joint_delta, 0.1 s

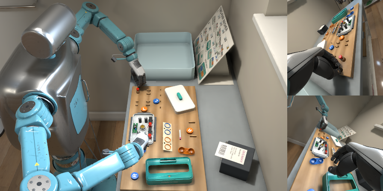R joints 110 74 -117 121 120 -32 -40, 420 -203 130, 0 25 -97, 42 88 23, 19, tips 15 30 124, 24 64 125, 6 64 126. L joints 55 88 -72 129 73 -34 -2, 379 293 51, 0 -1 -100, -70 71 0, 3, tips 14 -37 123, 24 -58 126, 6 -52 123. Torso joints 267. Base. Camera 513 -891 1067, -7 73 -68, 100 5 -5

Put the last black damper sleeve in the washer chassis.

R500500500500500500500501t500500500i500500500m500500500 L500500500500501499500497t502489497i498509497m500501499 B500500500
